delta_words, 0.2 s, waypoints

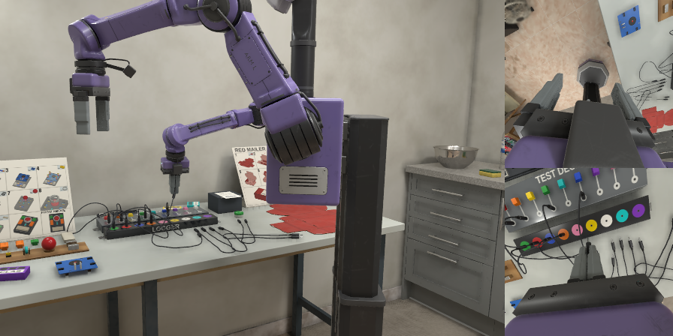R -286 341 1600, -8 98 20, 92 0 40, 5. L -371 75 1035, 0 100 0, 8 0 100, 94. Base. Camera 503, 0 16 99, 100 -1 0

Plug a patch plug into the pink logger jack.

R left 24 up 7 away 25 tipnear 17 cw 7 tipright 5 close 5 L right 0 B500500500
